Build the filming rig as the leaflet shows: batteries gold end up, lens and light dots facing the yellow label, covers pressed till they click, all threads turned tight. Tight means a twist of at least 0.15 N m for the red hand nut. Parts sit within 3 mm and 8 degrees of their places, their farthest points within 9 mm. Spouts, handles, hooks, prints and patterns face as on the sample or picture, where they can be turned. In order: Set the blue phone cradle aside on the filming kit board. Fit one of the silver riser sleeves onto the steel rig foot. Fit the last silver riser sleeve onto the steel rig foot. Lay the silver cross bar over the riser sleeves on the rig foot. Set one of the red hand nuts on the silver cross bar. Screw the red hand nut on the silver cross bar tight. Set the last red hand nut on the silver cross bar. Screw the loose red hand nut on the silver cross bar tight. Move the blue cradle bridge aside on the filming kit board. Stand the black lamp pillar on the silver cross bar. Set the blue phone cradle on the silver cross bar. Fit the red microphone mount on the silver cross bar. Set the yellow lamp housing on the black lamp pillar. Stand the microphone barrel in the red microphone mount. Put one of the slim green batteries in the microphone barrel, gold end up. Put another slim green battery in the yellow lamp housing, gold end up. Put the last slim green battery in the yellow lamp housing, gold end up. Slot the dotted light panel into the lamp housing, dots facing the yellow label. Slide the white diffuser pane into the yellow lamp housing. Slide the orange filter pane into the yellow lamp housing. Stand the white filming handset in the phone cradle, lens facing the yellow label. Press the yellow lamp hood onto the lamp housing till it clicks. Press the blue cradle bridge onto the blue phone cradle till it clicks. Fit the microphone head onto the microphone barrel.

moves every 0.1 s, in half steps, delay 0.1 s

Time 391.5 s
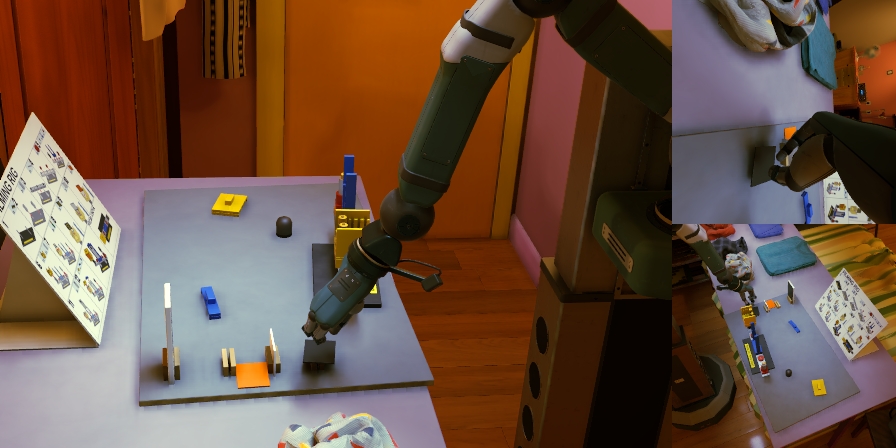C528 R501706550484585550429525434003t515533624i516559625m506544574e561571545

R513500500534444494500
R513500500534444494500
R513500502534444494500
R514500504532444495500
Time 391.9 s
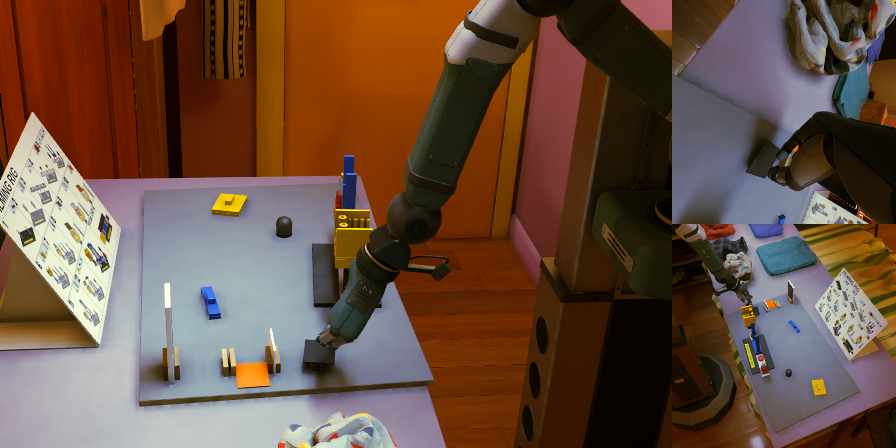C528 R503705550464572559462546420005t515532624i516561626m506544575e561570543

R514500504532444495500
R514500504532444495500
R514502506532442495500
R513502509532442495500
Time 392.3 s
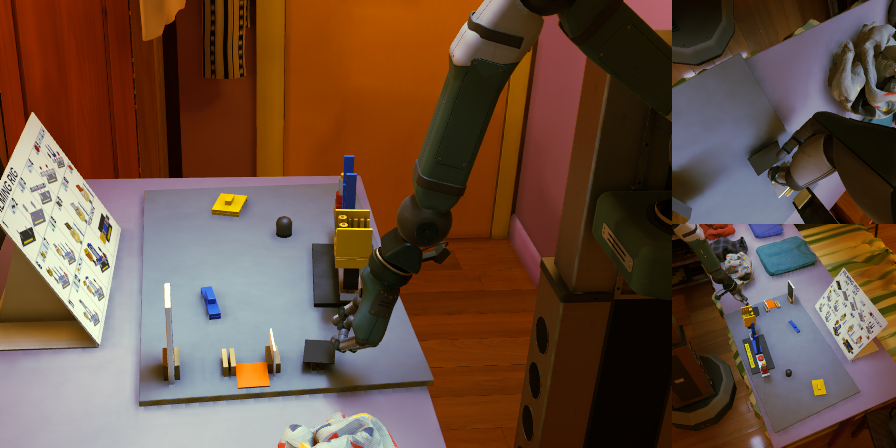C528 R505705551442560555497566425005t515532624i516561626m506544575e562569543

R513504509531442493500
R513506509529442493500
R511508509529444493500
R512510511527444494500
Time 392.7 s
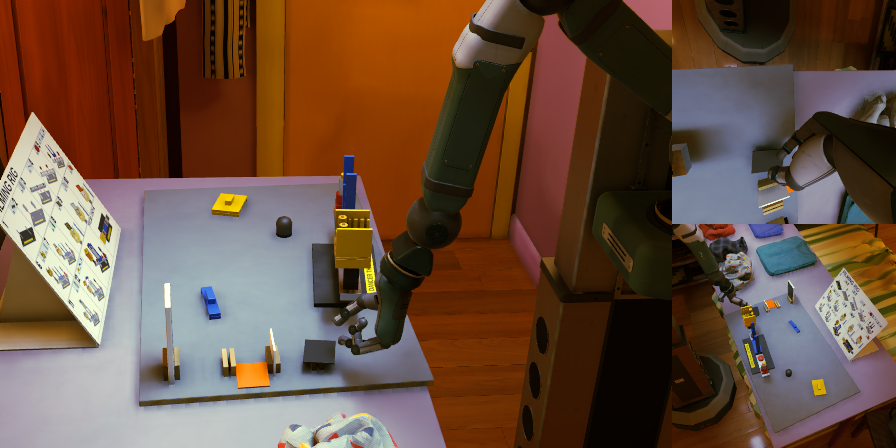C528 R507706551424552539529580448005t515532624i516561626m506544575e562570544

R512514511526448495500
R509520510522454496500
R504528507518462497500
R504534505513472496500
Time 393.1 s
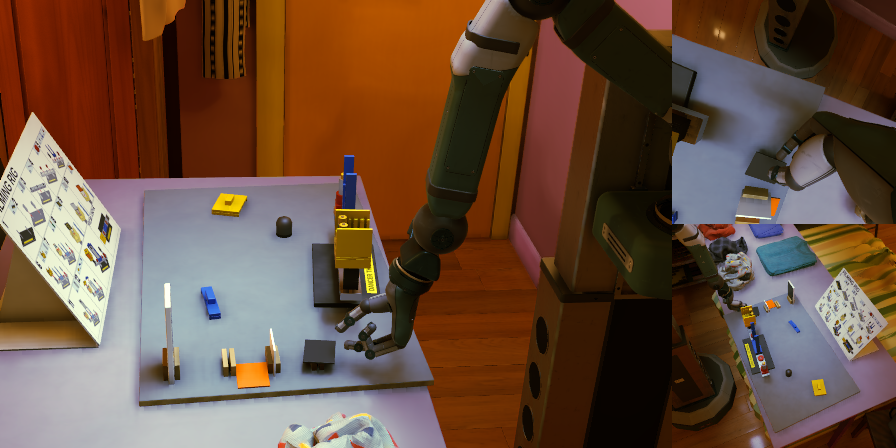C528 R509709552415550518546586477005t515532624i516561626m506544575e560572545

R501532504508486498500
R502526501502496499500
R502514501
R500504500
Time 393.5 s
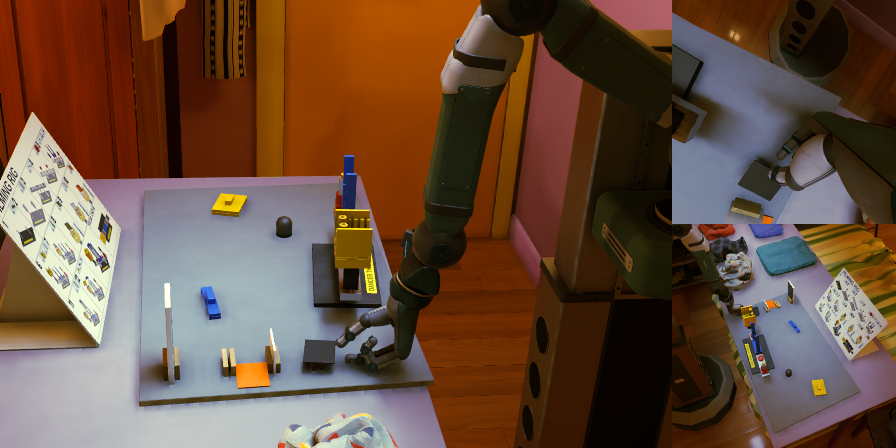C528 R509716553415551512549586485005t515532624i516561626m506544575e556577546

hold
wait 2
R485500500
R473500502
R471502500
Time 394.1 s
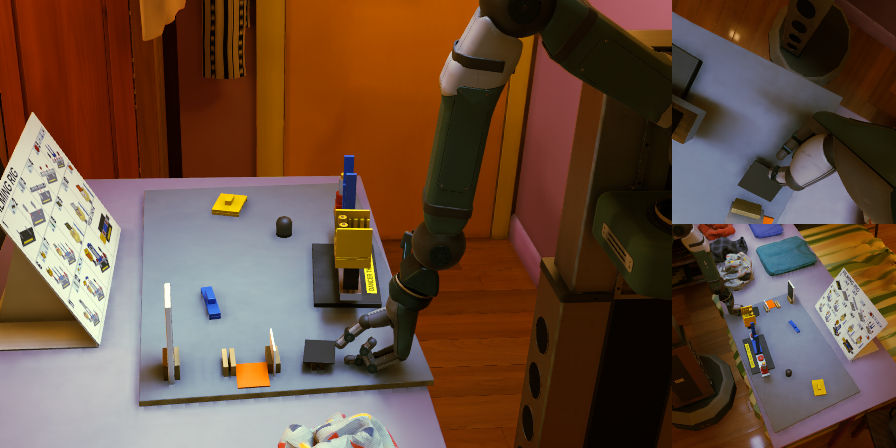C528 R508716553415550512549586485005t515532624i516561626m506544575e556578546

R477502500500498500500
R487500500
hold
hold
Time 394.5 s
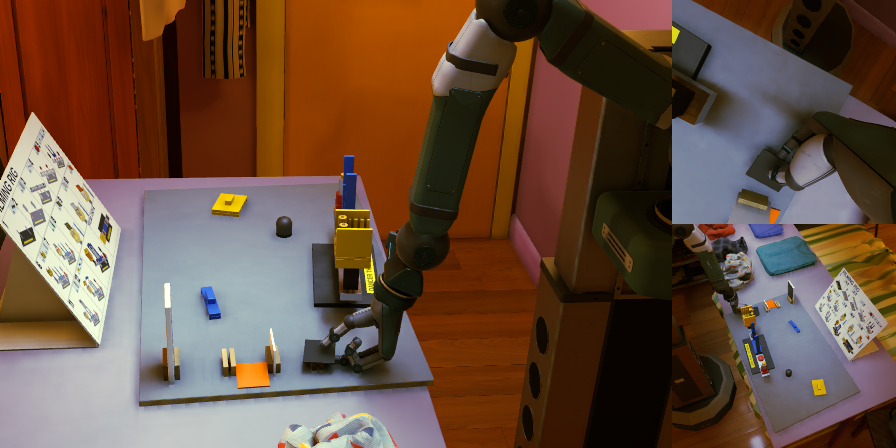C528 R503716553415551512549586486005t515532624i516561626m506544575e555579546

R500500500
Rt500505500i500494500
hold
Rt500505500i501494500
Rt500505500i501493499
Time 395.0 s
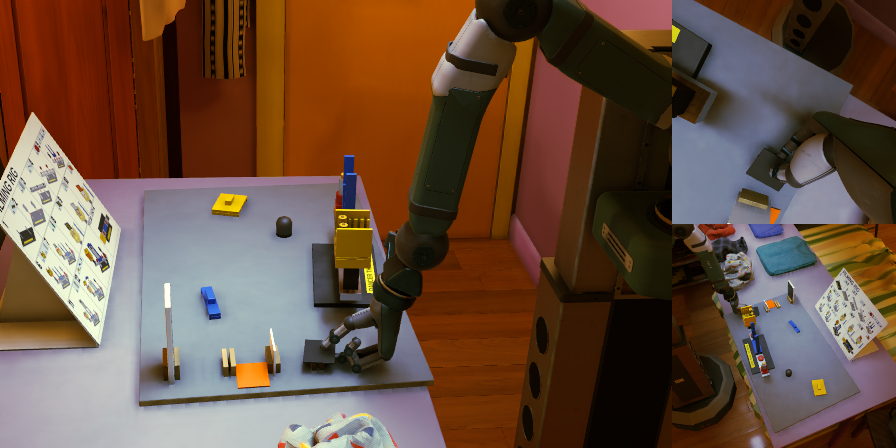C528 R503716553415551512549586486000t515536624i516556626m506544575e555579546

Rt500505500
Rt500502499i500497499
Rt501507497i501494497m500500498
Rt501511496i502490496m500500497
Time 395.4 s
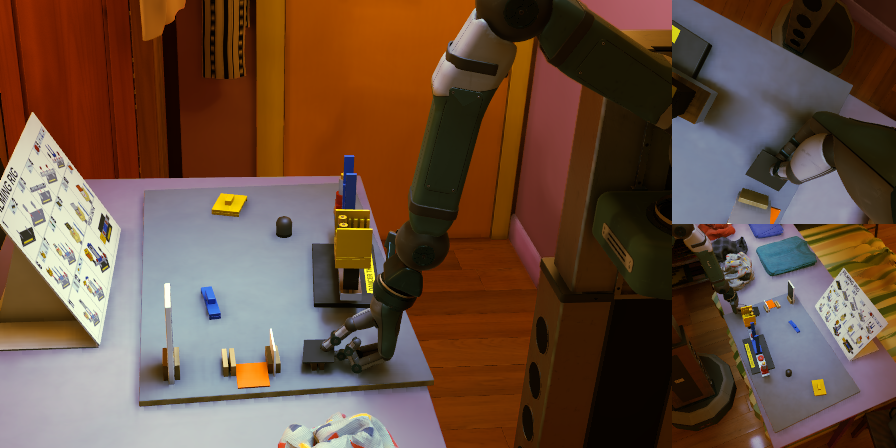C528 R503716553414550512549586486000t515537625i516553626m506544575e555579546

R500500500500500500500t501512496i502489496
R500498500m500500497
R500484500m500500497
R502466499m500500497
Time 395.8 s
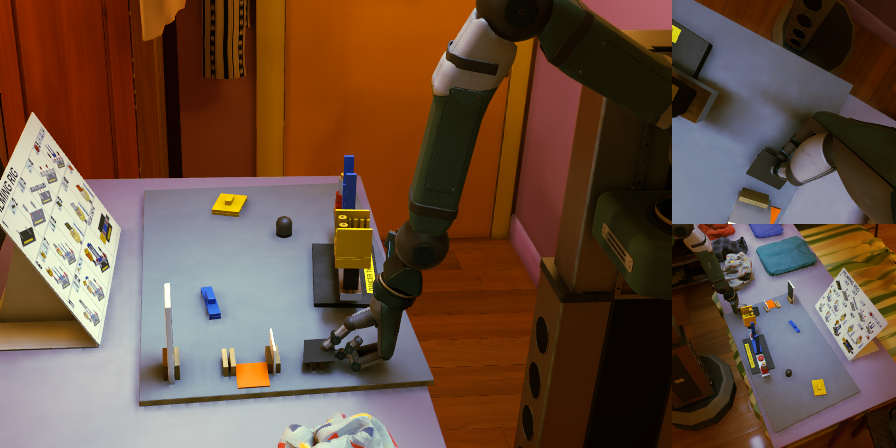C528 R503716553414550512549586486000t515538624i517552625m506544571e555579546

R501444498499500498500m500500497
R501430496500500494500
R505426488500498485500t502512496i501492497m500500497
R508430479500496477500
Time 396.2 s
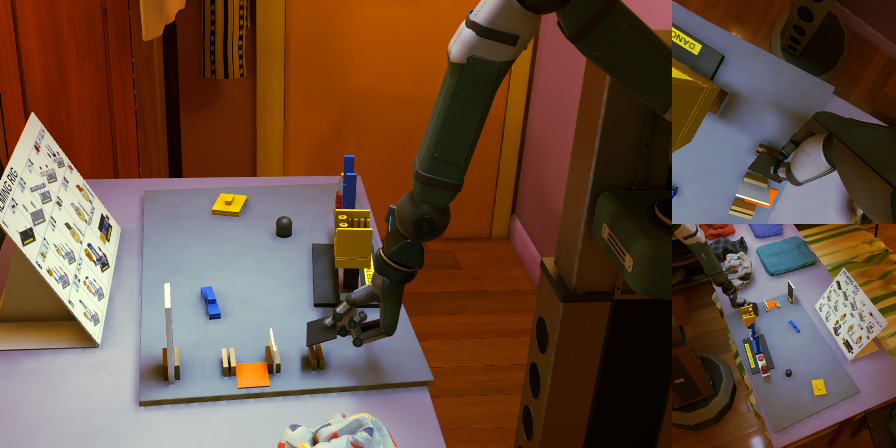C528 R503703552416553512552584486000t515538624i517551625m506544568e562570546

R509442474498496473500m500500497
R507452475500496471500
R507458473500496471500m500501497
R509458472500496471500
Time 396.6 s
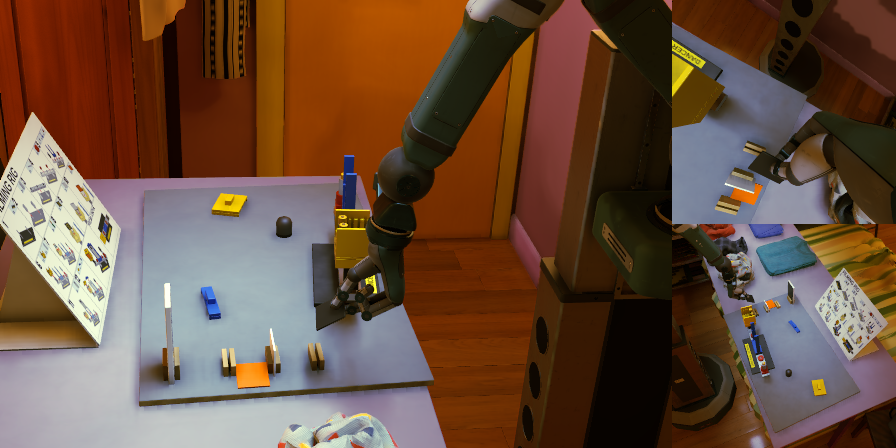C528 R506692547428569509568572487000t515539624i517551625m507544564e571561543

R509458472502496470500
R509460472502496470500
R509460472502496472500
R509460472502496472500
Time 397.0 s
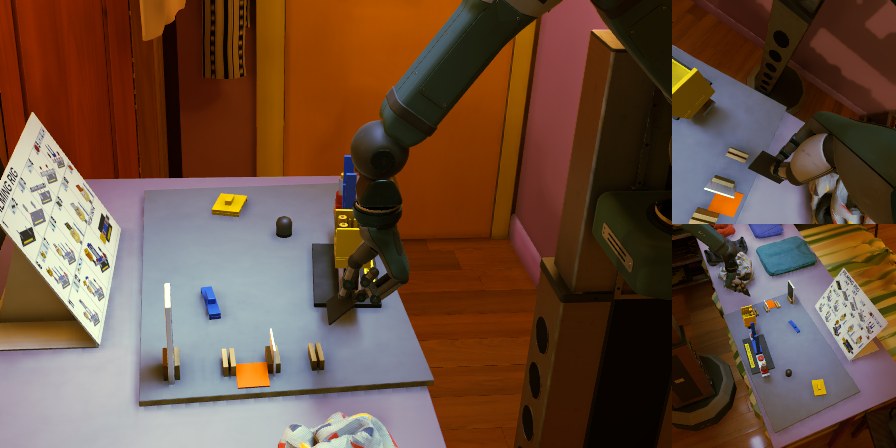C528 R508683541444583508582556490000t515539624i517551625m507545563e573559541

R509460474504496472500
R507460473504494470500
R507460473504494470500
R509462472504496472500
